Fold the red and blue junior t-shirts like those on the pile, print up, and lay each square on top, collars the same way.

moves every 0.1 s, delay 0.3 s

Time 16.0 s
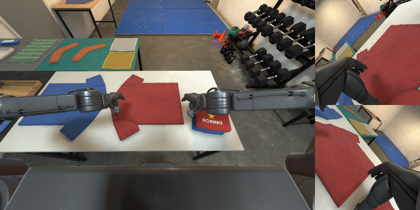C557 R535613318500600500472500596081t513490603i518589604m503590605r489590602l476588586e614549281 L449618322500600500484500401081t513510603i518411604m503410605r489410602l476412586e378554271 E500557

R500513498500502500500t500504501i500497501m500499500r500498500l500498501 L500510487t500495501i500502500m500502500r500502500l500501501
R500514499500502500500t500514502i500491502m500495500r500496500l500497502 L500511486t500485502i500508502m500506500r500504500l500503502
R500516499500502500500t500503500i500496500l500499501 L500513485t500497500i500503500m500504500l500501501
R500518499500503500500t500501499m500495500r500495500 L500514485t500492501i500502500m500503500r500505500l500504502
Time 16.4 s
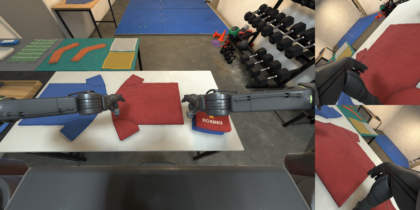C557 R535616317500600500474500597081t513493604i518587605m503587605r490587602l476586587e613551282 L449620320500600500484500401081t513507604i518413605m503413605r490413602l476414587e377555270 E500557

R500519498t500497498i500500499m500496500l500497501 L500516483t500507498i500493498m500502500r500502500l500501501
R500520498500503500500t500506500i500497500r500495500l501494503 L500516483t500501499i500499498m500505500r500505500l500504502e500505499
R500521498500503500500t501524500i500487501m500492500r500496500 L500517482i500501498m500505500l501503502
R500522498500503500500t500503500i500497500m500496500r500496500l501500500e494510507 L500517482t500498499i500505498m500505500r500505500l501504502
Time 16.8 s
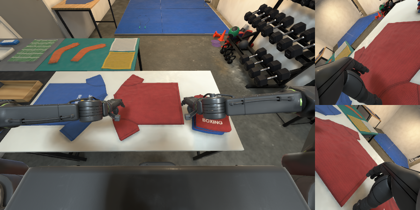C557 R535621318500600500477500597070t513499605i518581606m503582605r490582602l476584588e612554283 L449624315500600500484500401066t513498606i517422607m503417605r490418602l476417588e377558268 E500557

R500522499501503500500t500499499i500498499m500495500r500496500l500497501 L500519482t500497500i500501499m500505500r500504500l500504501
R500522499501503500500t500501499i500500499m500497500r500494500l500494502 L500519483t500496500i500505500m500505500r500505500
R500522499500503500500t501516498i500492500m500494500 L500520483t500495500i500505500m500505500r500505500l500505501
R500522498500503500500t500502500i500497500m500496500l499498500 L500519483i500506500m500505500r500505500l500504500
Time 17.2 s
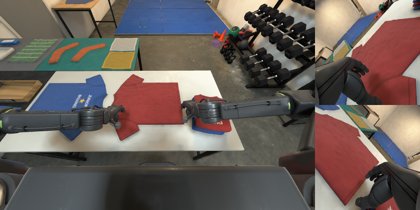C557 R535628317500600500480500598052t513511605i518574606m503576605r490577602l477580590e611558285 L449630310500600500484500401063t513499605i517424605m503423605r490423602l477421590e377560267 E500557

R500521498500503500500t500499500m500498500r500496500l499498499 L500519483t500496500i500505500m500505500r500504500l500503500
R500521498500503500500t500503500i500496500m500497500r500495500l499497499 L500519484t500496500i500505500m500505500r500505500l499500499
R500520499500503500500t500499500i500498500m500498500r500498500l500502499 L500518485t500496500i500505500m500504500r500504500l499498498
R500520499500503500500t500501500i500495500m500495500r500495500l500499499 L500518486t500496500i500505500m500505500r500505500l499497498
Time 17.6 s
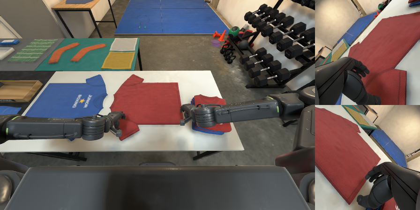C557 R535635317500600500483500599042t513515604i518570606m503571605r490572602l477571593e609562287 L449636305500600500484500401053t513494605i517429605m504429605r490429602l478430593e377563267 E500557

R500518499i500496500m500495500l500496500 L500517487t500496500
R500517498500502500500t500505500i500497500m500499500r500495500l500494500e494509504 L500516488t500495500i500504500m500504500r500504500l500502499
R500515498500502500500t501520496i500491499m500496499l500496500 L500514489t500495500l500505500
R500513499500502500500t500502500i500496500m500496500r500497500l500497500 L500513491t500495500i500503500m500503500r500503500l500506500
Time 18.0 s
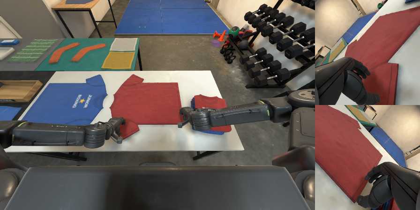C557 R535642317500600500486500599040t513515604i518567605m504567605r490567602l477570592e607567288 L449643300500600500484500401042t513490605i517435605m504435605r490434602l477430592e377567266 E500557

R500511499501502500500t500503499i500495499 L500511492t500496500m500501500l500505500
R500509499t499491501i500501500 L500509494t501487498i500507499m500504499
Rt499495501m500499500 Lt500499500i501500500m500501500l500501500
L500502497i500499500
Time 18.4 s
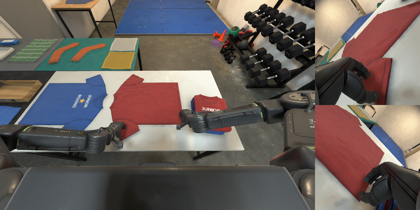C557 R535647317500600500489501599024t513524603i518560605m504563605r490562602l477564592e605569289 L449647297500600500484500401033t513484605i517438605m504438605r490438602l477435592e378570266 E500557

Lm500498501
R500500499 L500500499m500499500
hold
hold
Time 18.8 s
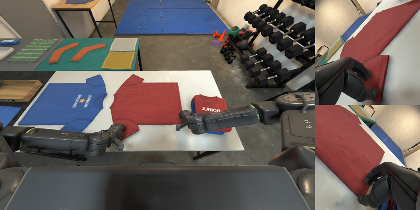C557 R535649317500600500489500599030t512518604i518560605m504561605r490561602l477563592e605570289 L449649296500600500484500401029t513481604i518440605m504440605r490438602l477437592e378570266 E500557

hold
hold
R501500499
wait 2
R501501499 L500501499
R501502499 L500503499
R500504500 L500505500
R500506500 L500506500
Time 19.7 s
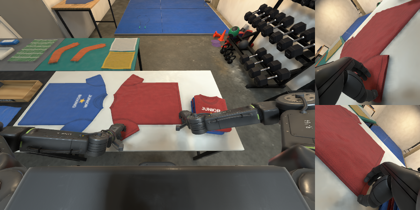C557 R535649317500600500489500599031t512518605i518561605m504561605r490561602l477563592e605570288 L449649296500600500484500401031t513482605i517439605m504439605r490438602l477437592e378570266 E500557

R500507500 L499507500
R500508501 L499507500
R500508501 L499508500
R500507500 L499507500
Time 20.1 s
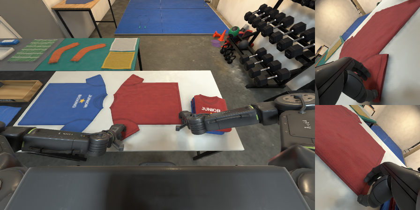C557 R535651317500600500490500599031t512518605i518561605m504561605r490561602l477563592e605572288 L449651296500600500484500401031t513482605i517439605m504439605r490438602l477437592e378571266 E500557

R500506500 L500506500
R501505500 L500505500
hold
hold
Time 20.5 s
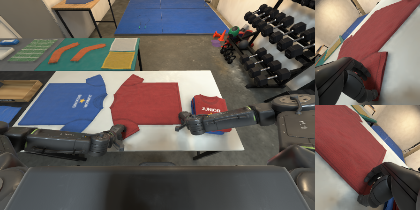C557 R535654317500600500489500599031t512518605i518561605m504561605r490561602l477563592e604573289 L449654296500600500484500401031t513482605i517439605m504439605r490438602l477437592e379572267 E500557

R500501499
hold
Ri500501501
Li501499501
Rt500503499i500501500r500496500l500495500 Lt500496499i500501500r500504500l500504500
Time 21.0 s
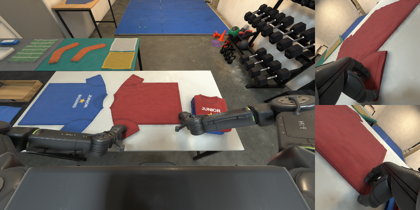C557 R535655318500600501489499599030t512518605i518560605m504561605r490561602l477563592e604573289 L449654297500600500484500401031t513483605i517439605m504439605r490438602l477437592e379573267 E500557

R501501500t501508499i500498500m500498500r500494500l500494500 Lt500489498i500505499m500502500r500506500l500506500
Rt500501500i500499500m500501500r500497500l500497500 L500501501t501479495i500510498m500505499
R501501501t501508498i500494499m500498499r500497500l500497500 Lt503472490i500515496m500508498
Rt500499500i500498500m500499500r499500500l501500500 Lt504472487i499516495m500510497r500503500l500503500
R500501501t500503500i500498500r500498500l500498500 L501499500t502485493m500507498r500504500l500504500
Rt501514496i500493498m500497499r500498500 L501499500t500497500i500506499m500505500r500505500l500505500
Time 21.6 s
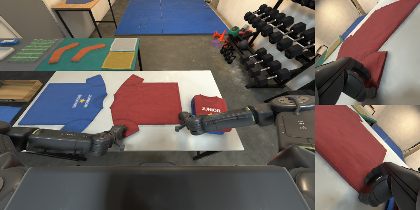C557 R535654318500600501489499599025t513522604i518559605m504560605r490557602l477559592e604573289 L449655297500600500484500401012t513469602i518446604m504443604r490444602l477442592e379573267 E500557

Rt503530487i499484495m500492498l500498500 Lt498521508i501494503m500495503r500499500l500499500
R501501500t505537479i499479492m500489497r500498500l500497500 L501500501t499519507i501496502m500496503r500499500l500499500
R501500501t504525484m500490497r500497500l500497500 Lr500498500l500498500
Rt503517489i500484493m500493498r500496500l500496500 Lt500505502m500501501r500501500l500501500
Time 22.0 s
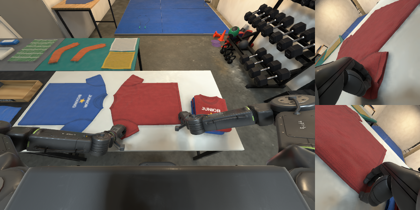C557 R535655319500600500489500599011t513531602i518553604m504557604r490555602l477557592e603573289 L449655297500600500484500401000t514456598i517451604m504451603r490448602l477447592e379573267 E500557

R500500501t499482508i502504502m500504503r500499500l500499500 L500500500t500501501m500499501r500502500l500502500
R500500501t500483508i503502502m500502504r500499500l500499500e498497503 L500500501t501491498i500503499m500501500r500505500l500505500
R500500501t500486507i503502502m500504503r500499500l500499500 Lt502481493i499509497m500504498r500505500l500505500
R500500501t501505499i501499500m500499500r500496500l500497500 Lt503472487i499514495m500507497
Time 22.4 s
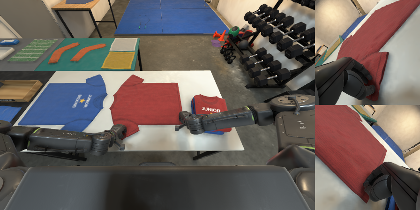C557 R535655319500600500489500599000t513545597i514549603m503548602r490551602l477553592e603573289 L449655298500600500484500401011t513472604i518448605m504448605r490447602l477445592e379573268 E500557

R500501501t502520492i500493497m500497498r500496500l500496500 L501500501t504474485i499514494m500507497r500502500
R500501501t504528486i499488495m500494497 Lt505475483i499517492m500507497r500502500l500502500
Rm500494498 Lt505479485
R500500500t505525482i499484492m500493497 L500500500t500511506i500500502m500500503r500505500l500505500
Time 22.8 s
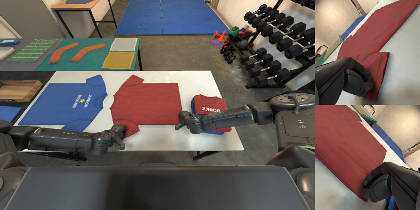C557 R535655320500600500490500599001t513535603i517549604m504549604r490549602l476551592e603573290 L449655298500600500484500401000t513457599i517452604m504453603r490452602l477450592e380573268 E500557

R500500501t506525481i500482491m501493497r500499500 L500500500t499513508i498499502m500500503r500505500l500505500
Rt500491505i500499501m500499502r500495500l501494500 Lt500514509i498498503m500500503r500505500l501505500
Rt500485509m500500503 L500500500t500510506i499502501m500503501r500505500l501505500
Rt501486509m500499503r500495500l501494500 Lt501508505i499504500m500504500r500504500
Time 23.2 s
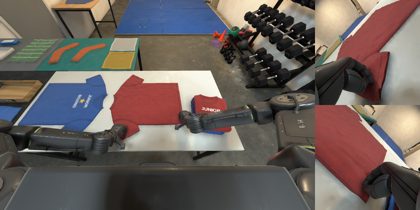C557 R535655320500600500490500599000t513548598i520547603m503546603r490547602l476549592e603573290 L449655298500600500484500401000t513451597i519456604m503456604r490455602l476454592e380573268 E500557

Rt501490506i499499501m500497501r500495500l500495500 Lt501506504i499505499m500505500l500503500
Rt501491505i499498501m500496500r500496500 Li499506499
Ri499497501m500495500 Lt502502501i499505498m501503499
Rt501492504i499495500m501495500 Lt503485492i497515493m502508496
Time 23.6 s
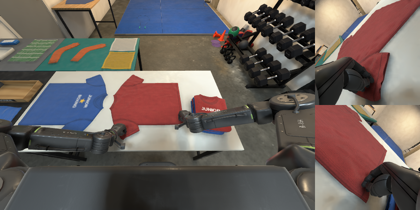C557 R535655321500600500489500599000t512550600i518546604m503544605r489542602l477543592e603573290 L449655299500600500484500401000t512453601i519456606m503458606r490461603l477459592e380573268 E500557

Ri499494499 Lt506470480i496524487m502512493
Rt502500500i499493497m501496498 Lt507464474i494526485m501514492
R500500499t504518490i498482492m501491495 L500500499t506465474i494523486
Rt507531478i496475487m502487493 L500499500t508469475
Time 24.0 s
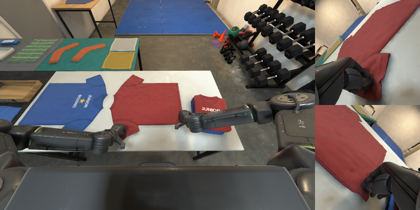C557 R535655321500600500489500599000t511546602i518545606m503540606r490539602l477540592e603573290 L449655299500600500484500401000t513454602i521458605m505460606r490462602l477460592e380573268 E500557

Rt507533475i496473485m502486492 Lt508472478i496522487
Lt508474479
Ri496476486
Rt508525480m501493495 Li496523486
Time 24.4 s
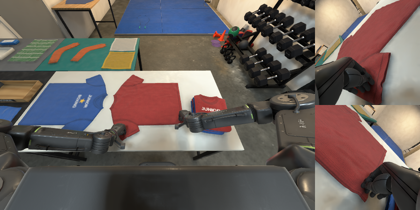C557 R535654320500600500490500599000t512549601i519543606m504539606r490539602l477540592e603572290 L449655299500600500484500401000t511446598i518461604m504467602r490462602l477460592e380573268 E500557

hold
hold
hold
Li496522487
hold
hold
Li496523486
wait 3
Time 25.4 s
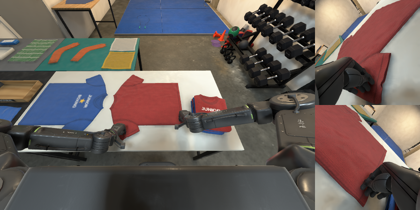C557 R535655320500600500490500599000t511555598i518539604m504533602r490539602l477540592e603573290 L449655299500600500484500401000t511445598i518461604m504467602r490462602l477460592e380573268 E500557

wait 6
R501497500 L500498499
R501495500 L500495499
R500492501 L500492500
R500490501 L501490500
R500489501 L501489500
R500489501 L500489501
R500490500t502482506i500503501m499509503r500504500l500504500 L500490501t502517506i500497501m499491503r500496500l500496500
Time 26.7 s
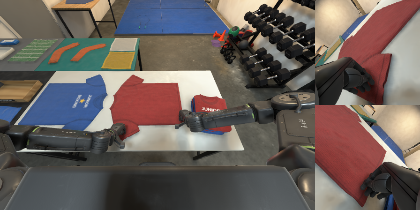C557 R535653321500600500489500599000t511555598i518539604m504533602r490539602l477540592e603571290 L449653299500600500484500401000t511445598i518461604m504467602r490462602l477460592e379572267 E500557

R500492500t501481506i500504502 L500491500t501518505i500496502
R501494500r500503500 Lt501517505
Rt500489505i500498499m498507503 Lt500511504i500502499m499493502
Rt500487506i501499498m498509503 Lt500512506i500501499m498492503
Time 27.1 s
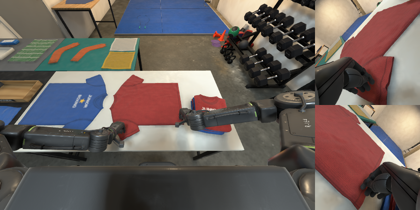C557 R535649321500600500489500599000t512552598i519542605m504533601r490541602l477542592e604570290 L449649299500600500484500401000t511449599i519458605m504466602r490459602l477458592e378570267 E500557

Rt499486507i501501498 Lt499513507i501499499
R500500499t499485507 Li501498499m498491504
Rt499489505i501502499 Lt499514505i501498498
Lt499514505m498492503
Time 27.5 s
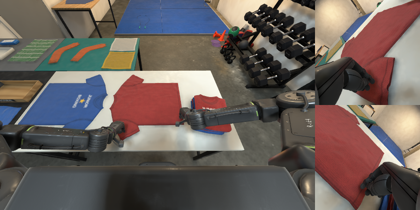C557 R535649321500600500489500599000t511550599i519539603m503536601r490542602l477544592e604569289 L449649299500600500484500401000t511451600i519459605m504466600r490458602l477456592e378570266 E500557

Rt498491504i501501501m499505503
Lt498508503i501499500m498495502
Lt498510503m499495503
Rt497487504i501503501m499505502
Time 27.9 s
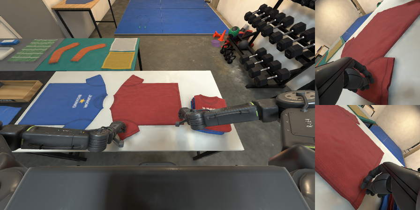C557 R535649321500600500489500599000t512549601i520540602m503537601r490542602l477544592e604569289 L449649299500600500484500401000t512453602i520459602m503463601r490458602l477456592e378570266 E500557

Lm499495503
Lt497508503i501499501
Rt497489503i501502501 Lm499495502
hold
Ri501501501m500505502 Lt497510503i501498501
Rt497492502i501500500m500504502
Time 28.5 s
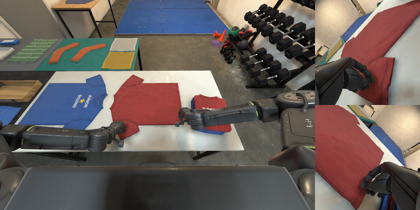C557 R535649321500600500489500599000t512548601i520541603m503538601r490542602l477544592e604569289 L449649299500600500484500401000t512453602i521459603m503463601r490458602l477456592e378570266 E500557

hold
Rt496492503
Ri501501501
Lm500495502
hold
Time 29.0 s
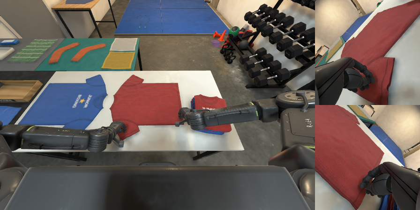C557 R535649321500600500489500599000t513548601i522540604m504538601r490542602l477544592e604569289 L449649299500600500484500401000t512453602i521459603m503462601r490458602l477456592e378570266 E500557

Lt496509503
Rt496490503i500501500m499505502r500501500l500501500 Lt496511503m499495503r500499500l500499500
R500500499t495480504i501510502m498515504r499509501l497509501 Lt495521504i502491502m499486504r499491501l499492501
Rt496470505i502522503m498526504r500518501l499520501 L500500500t495534504i502478502m499475504r499482501l498482502
Rt495461503i501525501m498529503r500526500l500523500 Lt495537504i501475501m499470503r500474500l500475500
Rt499473500i500521499m501517500l501517499 Lt499526500i499478499m501482500r501481499
Ri499512499m502511500l501510499 Li498488499m501489500r501489499
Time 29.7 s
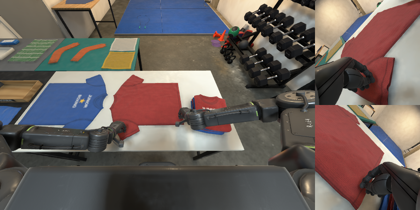C557 R535649321500600500489500599000t512542603i522545605m503543602r489547603l475548593e604569289 L449649299500600500484500401000t512459603i522455604m503457602r489453603l476452593e378570266 E500557

Rt502495499i498506499m501505500l501505499 Lt502505499i497495500l501495499
Ri497502500 Lt502501499m500498500
Ri497500500m500501500l501501499 Lm500500501
Rt501500500 Li499501500
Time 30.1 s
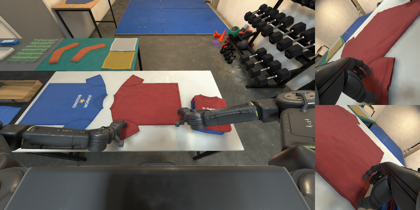C557 R535649321500600500489500599047t509509605i523570605m503568604r489570603l476570592e604570289 L449649299500600500484500401049t509491606i522430604m503431604r490431603l476430592e378570267 E500557

Ri498499500m500500501 Lt501500500
Rt501501500 Li499501500
Lt501500500
R499500499t502501500i499500500 L501500499t501499499i498500500
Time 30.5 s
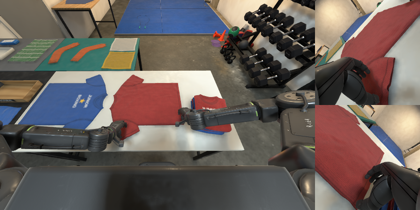C557 R535649321500600500489500599049t511509604i518570605m503570605r489570602l477571591e604570289 L449649299500600500484500401049t511492605i519430605m503430605r490430603l477428592e378570267 E500557

hold
Rt501500500 Lt501500500
R500500500
R500501500 L500501499
hold
L501501499
R499500499
